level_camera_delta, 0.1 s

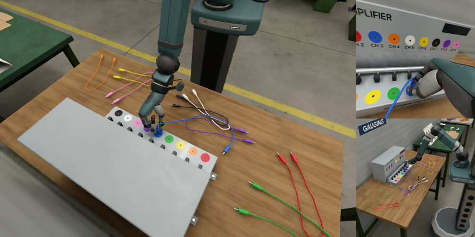R -84 548 316, 23 86 -45, -89 0 -46, 3, tips 15 33 125, 16 58 127, 6 44 72. Camera 1447, -1 83 55, 100 1 0

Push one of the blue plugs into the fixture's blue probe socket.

R500500500500500500497t502513495i503485494m500500500
